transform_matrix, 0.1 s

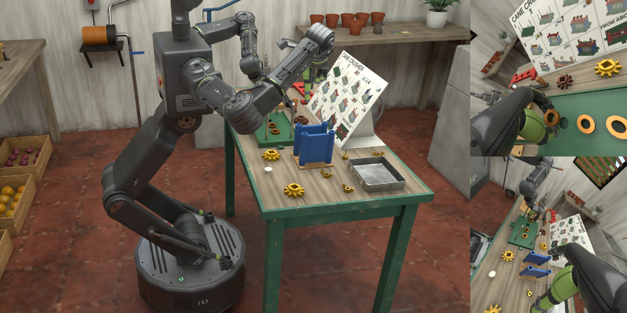R 347 -364 1117, -2 0 -100, 45 89 -1, 96, tips 15 -12 123, 24 105 124, 6 106 125, -10 41 66, -22 39 60. L 384 48 894, -1 1 -100, -92 -39 1, 29, tips 16 -24 125, 24 -68 126, 6 -68 125, -10 -43 56, -22 -42 50. Base. Camera -232 -1501 1615, 25 83 -50, 96 -29 0
right matrix: -0.893 0.451 -0.018 0.347 0.451 0.893 -0.002 -0.364 0.015 -0.010 -1.000 1.117; gripper: 0.096; thumb: 0.015 -0.012 0.123; index: 0.024 0.105 0.124; middle: 0.006 0.106 0.125; ring: -0.010 0.041 0.066; little: -0.022 0.039 0.060
left matrix: 0.387 -0.922 -0.009 0.384 -0.922 -0.387 0.006 0.048 -0.009 0.006 -1.000 0.894; gripper: 0.029; thumb: 0.016 -0.024 0.125; index: 0.024 -0.068 0.126; middle: 0.006 -0.068 0.125; ring: -0.010 -0.043 0.056; little: -0.022 -0.042 0.050
base: 0.000 0.000 0.000

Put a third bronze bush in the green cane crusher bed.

right matrix: -0.892 0.451 -0.018 0.348 0.451 0.893 -0.002 -0.364 0.015 -0.010 -1.000 1.116; index: 0.023 0.106 0.124; little: -0.021 0.039 0.059
left matrix: 0.383 -0.924 -0.006 0.384 -0.924 -0.384 0.002 0.048 -0.004 0.005 -1.000 0.865; gripper: 0.015; thumb: 0.018 -0.042 0.120; index: 0.023 -0.058 0.123; middle: 0.006 -0.062 0.123; little: -0.021 -0.041 0.051
